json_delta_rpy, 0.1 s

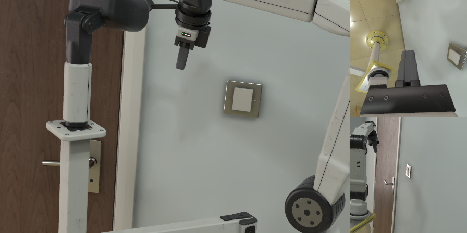R 425 101 1359, 33 -8 -94, 67 -67 30, 0. Camera -530 783 1603, 78 -55 -29, -56 -83 8

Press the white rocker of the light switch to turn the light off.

{"arm": {"position": {"x": 2.6, "y": -18.1, "z": -8.3}, "rotation": {"roll": -4.4, "pitch": 0.4, "yaw": -0.2}}}
